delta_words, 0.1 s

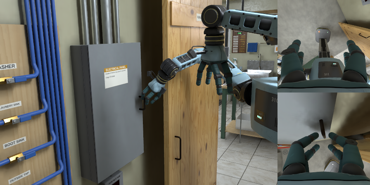R 37 312 1310, -48 79 37, 68 7 73, 23, tips 19 -20 131, 19 20 131, -19 20 131, -19 -20 131. L 241 158 836, 2 100 7, -27 -6 96, 112, tips 19 66 131, 19 -66 131, -19 -66 131, -19 66 131. Camera 1636, -1 20 98, 100 3 0

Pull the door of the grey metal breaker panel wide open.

R left 13 down 21 away 10 ccw 1 open 1t500500500i500500500m500500500r500500500 L right 0 tipaway 0
